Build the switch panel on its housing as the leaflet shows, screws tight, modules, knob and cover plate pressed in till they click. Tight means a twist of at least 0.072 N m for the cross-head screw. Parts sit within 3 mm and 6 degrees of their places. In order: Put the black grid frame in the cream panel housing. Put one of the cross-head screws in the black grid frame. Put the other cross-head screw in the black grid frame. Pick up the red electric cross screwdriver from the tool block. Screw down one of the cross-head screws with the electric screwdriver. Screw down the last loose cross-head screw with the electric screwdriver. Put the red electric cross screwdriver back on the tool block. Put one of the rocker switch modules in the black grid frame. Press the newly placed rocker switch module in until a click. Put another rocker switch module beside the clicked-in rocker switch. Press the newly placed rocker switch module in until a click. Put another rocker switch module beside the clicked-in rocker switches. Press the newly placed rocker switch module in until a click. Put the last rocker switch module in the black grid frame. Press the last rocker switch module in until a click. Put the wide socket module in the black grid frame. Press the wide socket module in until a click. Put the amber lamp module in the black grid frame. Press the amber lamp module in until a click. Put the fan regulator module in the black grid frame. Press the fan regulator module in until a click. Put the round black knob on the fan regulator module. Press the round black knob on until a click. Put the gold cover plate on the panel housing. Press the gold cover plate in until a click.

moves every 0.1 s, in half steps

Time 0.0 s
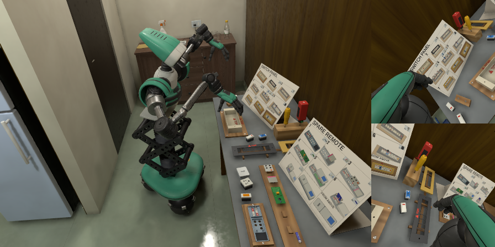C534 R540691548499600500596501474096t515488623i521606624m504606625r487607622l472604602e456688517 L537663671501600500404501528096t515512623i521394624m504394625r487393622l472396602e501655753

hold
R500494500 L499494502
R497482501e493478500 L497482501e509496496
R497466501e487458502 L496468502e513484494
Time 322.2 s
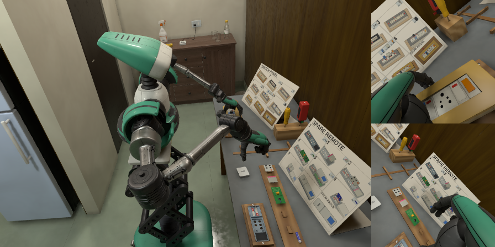C534 R548672437500600500591500542066t516506625i523587626m506587626r490540566l479539560e462635372 L553733601504600495400504498086t515506624i525406625m507405625r490457556l478458551e457642628

L500484507
L501476506
L499480506
hold
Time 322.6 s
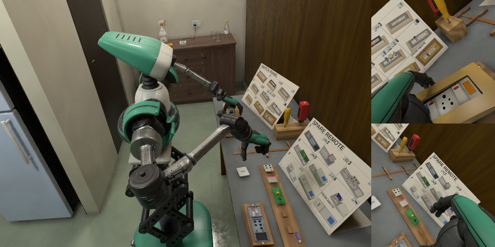C534 R548672437500600500591500542066t516506625i523587626m506587626r490540566l479539560e462635372 L553730601504600495400504498086t516506624i525406625m507405625r490457556l478458551e456641629

Lt497455498
hold
hold
L498496496504498498500t505456498m499522498
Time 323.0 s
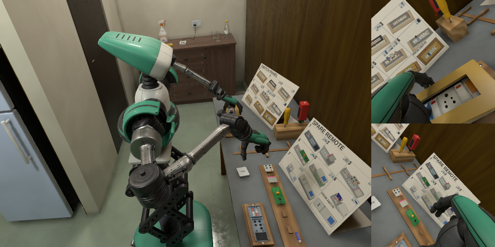C534 R548672438500600500591500542066t516506625i523587626m506587626r490540566l479539560e462635372 L553730603504600496400504498086t510506623i525406625m507404626r490457556l478458551e456641629

L494494494507496493500
L493498496506496487500
L494506499501498487500t506456499i498523500
L496512500499500490500
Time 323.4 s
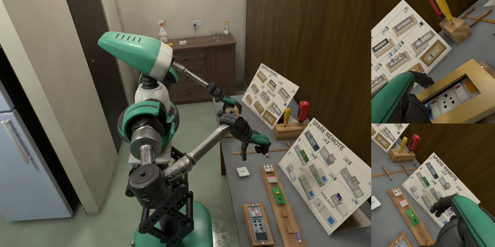C534 R548672437500600500591500542066t516506625i523587626m506587626r490540566l479539560e462635372 L552730602511599499401511496086t512506624i525406625m507404626r490457556l478458551e454640629

L498514499
L500510496
L504504493
L505500492
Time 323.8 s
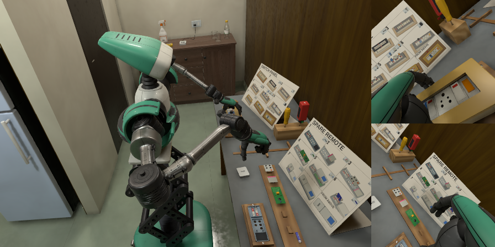C534 R548672438500600500591500542066t516506625i523587626m506587626r490540566l479539560e462635372 L552732601513599498401513496086t514506624i524406625m506405626r490457556l478458551e455641629

L506500494501500503500
L509502496500500507500
L511502497500502514500
L512504500499502516500
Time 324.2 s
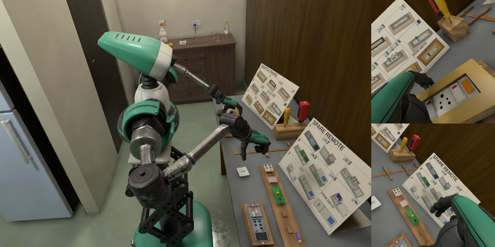C534 R548672438500600500591500542066t516506625i523587626m506587626r490540566l479539560e462635372 L553732601508600499400508496086t514507624i524406625m506406626r490457556l478458551e457642629

L509506501499500513500
L508508503498500511500
L506510501499500509500t504454498i498521500m500519498
L501508503501500503500
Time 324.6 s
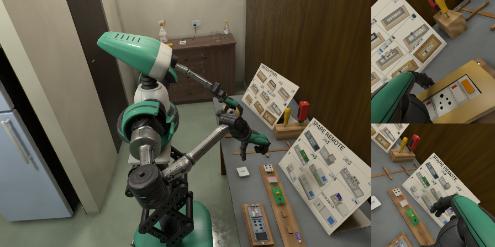C534 R548672437500600500591500542066t516506625i523587626m506587626r490540566l479539560e462635372 L553733601500600498400500496086t514508623i524407625m506406626r490457556l478458551e459643628

L496504502
hold
L497504501
hold
hold
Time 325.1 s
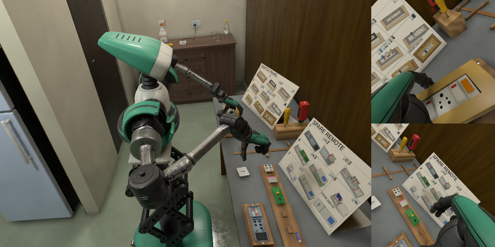C534 R548672437500600500591500542066t516506625i523587626m506587626r490540566l479539560e462635372 L553733601500600499400500497086t515506624i524406625m506405626r490457556l478458551e459643628

hold
L499502502t502466501i499517501m500516499
Lt501489502i500506501m500505500
Lt500501500i500499500m500499500
Lt500501500
Lt500501500i500498500m500499500
Lt500501500i500498500m500498500
Lt500504499i499494500m500494500r500501501l500501501
Lt500504499i499494500m500490500r500500503
